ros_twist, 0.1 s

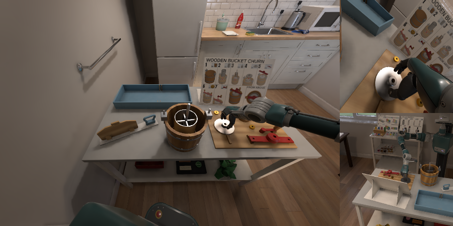R 596 -132 55, -1 -1 -100, 94 35 -1, 52, tips 15 13 124, 23 81 126, 6 80 125, -10 40 66, -21 39 60. Base. Camera 129 24 540, 64 23 -73, 34 -94 0

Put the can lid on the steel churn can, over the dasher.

twist: {linear: {x: 0.002, y: -0.004, z: -0.024}, angular: {x: 0.00, y: 0.00, z: 0.00}}
gripper: {position: 0.052}
thumb: {thumb_x: 0.000, thumb_y: 0.000, thumb_z: 0.000}
index: {index_x: 0.000, index_y: 0.000, index_z: 0.000}
middle: {middle_x: 0.000, middle_y: 0.000, middle_z: 0.000}
ring: {ring_x: 0.000, ring_y: 0.000, ring_z: 0.000}
little: {little_x: 0.000, little_y: 0.000, little_z: 0.000}
cmd_vel: {linear: {x: 0.000, y: 0.000}, angular: {z: 0.00}}
